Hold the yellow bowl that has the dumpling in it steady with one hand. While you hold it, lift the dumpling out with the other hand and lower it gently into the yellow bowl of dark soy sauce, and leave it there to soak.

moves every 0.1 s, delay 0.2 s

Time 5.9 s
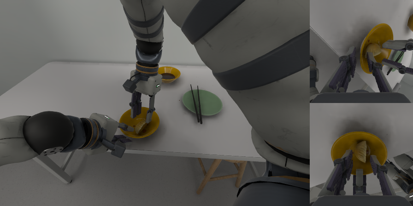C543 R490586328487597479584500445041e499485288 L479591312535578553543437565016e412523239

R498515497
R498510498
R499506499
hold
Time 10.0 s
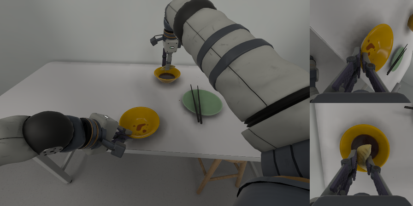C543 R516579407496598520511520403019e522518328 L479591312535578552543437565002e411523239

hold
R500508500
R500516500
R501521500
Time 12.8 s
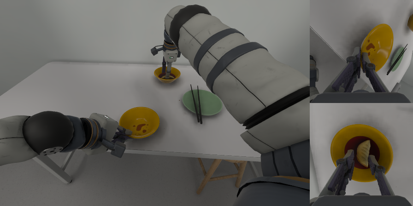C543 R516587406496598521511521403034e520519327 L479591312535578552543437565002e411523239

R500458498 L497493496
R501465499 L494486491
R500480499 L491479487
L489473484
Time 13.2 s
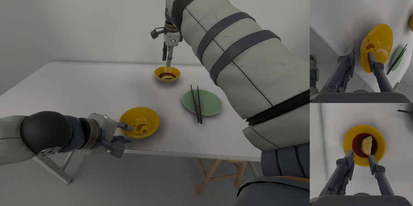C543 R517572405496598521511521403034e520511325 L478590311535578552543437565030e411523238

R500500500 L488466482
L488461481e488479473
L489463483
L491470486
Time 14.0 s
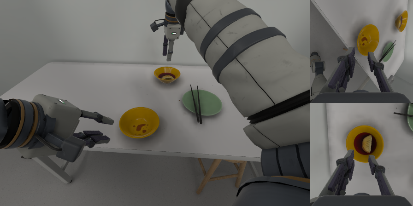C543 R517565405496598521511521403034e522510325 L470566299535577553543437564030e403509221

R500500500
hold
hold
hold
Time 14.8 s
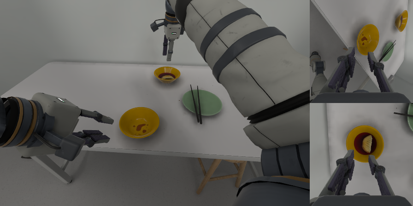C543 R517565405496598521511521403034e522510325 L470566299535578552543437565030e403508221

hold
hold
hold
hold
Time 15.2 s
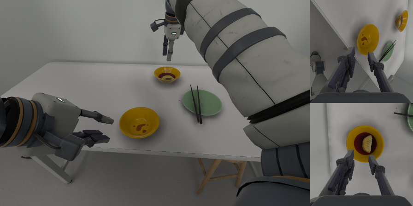C543 R517565405496598521511521403034e522510325 L470566299535578552543437565030e403508221

hold
hold
hold
hold
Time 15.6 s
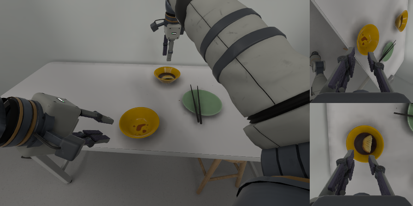C543 R517565405496598521511521403034e522510325 L470566299535578552543437565030e403508221

hold
hold
hold
hold
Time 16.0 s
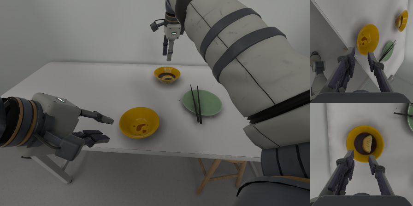C543 R517565405496598521511521403034e522510325 L470566299535578552543437565030e403508221

hold
hold
hold
hold
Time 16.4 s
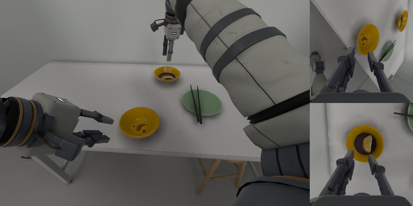C543 R517565405496598521511521403034e522510325 L470566299535578552543437565030e403508221

hold
hold
hold
hold
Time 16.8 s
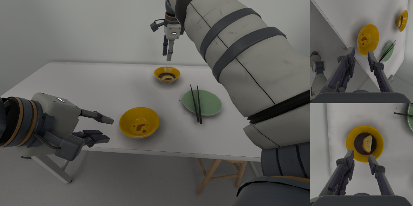C543 R517565405496598521511521403034e522510325 L470566299535578552543437565030e403508221

done
